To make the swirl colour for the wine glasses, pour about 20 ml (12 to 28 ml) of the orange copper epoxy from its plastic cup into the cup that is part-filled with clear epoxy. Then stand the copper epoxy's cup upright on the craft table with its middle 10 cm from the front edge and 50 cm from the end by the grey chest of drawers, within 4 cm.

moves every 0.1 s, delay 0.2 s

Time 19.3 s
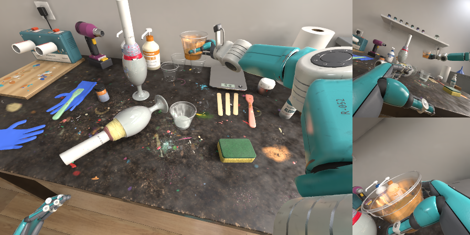C545 R515545378411523538539500592063t510489580i514563583m502560583r492559580l482554572e557530298 L447583265596505529526537411063t510508581i514431582m503430583r492430580l481431568e425565195 E467545

R499479498e495479501 L500480499e502481502
R500479498e495479501 L500479499e501480503
R500479497e495479501 L500479499e501480502
R499479497e495479501 L500479499e501480502
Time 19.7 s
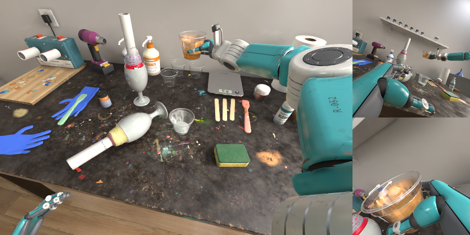C545 R514545379411523538539499592063t510489580i514563583m502560583r492559580l482554572e555530299 L446583266596505529526537411063t510508581i514431582m503430583r492430580l481431568e425565196 E467545

R499478498e494479501 L501479498e501480502
R500478498e494479501 L500479498e501480502
R500480497e495480501 L500480499e502481502
R500480497e495481501 L500480499e502481502
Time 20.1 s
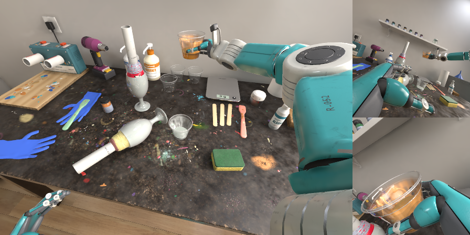C545 R514545380411523538539500592063t510489580i514563583m502560583r492559580l482554572e553530300 L446583267596505529525537411063t510508581i514431582m503430583r492430580l481431568e424565197 E467545

R500482498e495483501 L500482499499500500500e502482503
R499486498e494486502 L500487499e503484504
R499491498e495491501 L501492499e502490504
R500496497499500500500e497496502 L501496498
